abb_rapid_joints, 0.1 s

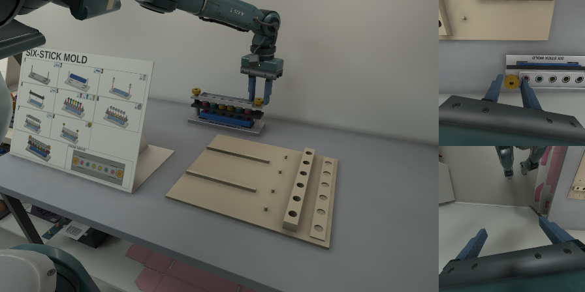R joints -39 137 81 112 -46 100 -110, 317 -153 492, 0 0 -100, 0 100 0, 110. L joints 21 84 -39 52 -83 72 -157, 302 718 111, 0 0 -100, -85 52 0, 38. Torso joints 494. Base. Camera 246 -42 425, -7 84 -54, 100 8 0
T_ROB_R: MoveAbsJ [-39.4,137.3,81.3,112.0,-45.9,100.2,-109.5], vmax, fine, tool0;
T_ROB_R: g_MoveTo 110.0;
T_ROB_L: MoveAbsJ [20.5,83.6,-38.9,52.4,-83.5,71.9,-156.8], vmax, fine, tool0;
T_ROB_L: g_MoveTo 38.2;
Set_torso [493.6];
Set_base [0.0,0.0,0.0];

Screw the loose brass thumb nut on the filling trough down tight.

T_ROB_L: MoveAbsJ [20.6,83.7,-39.1,52.4,-83.4,71.8,-132.7], vmax, fine, tool0;
Set_base [0.1,0.1,0.0];
